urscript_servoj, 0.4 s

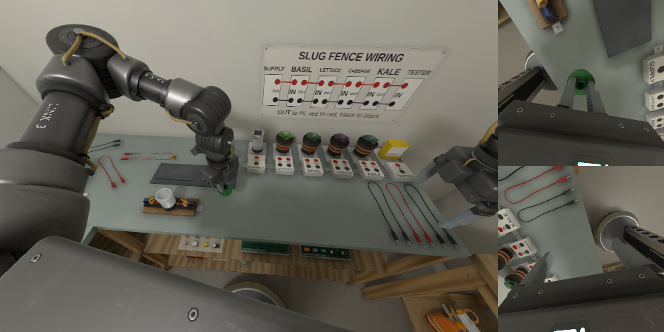R joints 137 49 -127 124 -75 25 -116, 428 -354 270, 0 0 -100, -100 -7 0, 110. L joints 108 26 -111 127 -71 5 72, 421 180 146, 0 0 -100, 90 -45 0, 21. Torso joints 775. Base. Camera 126 19 618, 64 16 -75, 24 -97 0
servoj([2.3878, 0.8635, -2.2092, 2.1585, -1.3083, 0.4299, -2.0247]) # right
rq_move(0) # right
servoj([1.8779, 0.4622, -1.9319, 2.2162, -1.2332, 0.0859, 1.2580]) # left
rq_move(206) # left
set_torso([0.775])
set_base([0.000, 0.000, 0.0000])

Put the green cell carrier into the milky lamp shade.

servoj([2.3909, 0.8632, -2.2085, 2.1586, -1.3105, 0.4326, -2.0248]) # right
servoj([1.9417, 0.8006, -2.0162, 2.2704, -1.2755, 0.0840, 0.7667]) # left
rq_move(255) # left
set_torso([0.773])
set_base([0.000, 0.000, -0.0001])
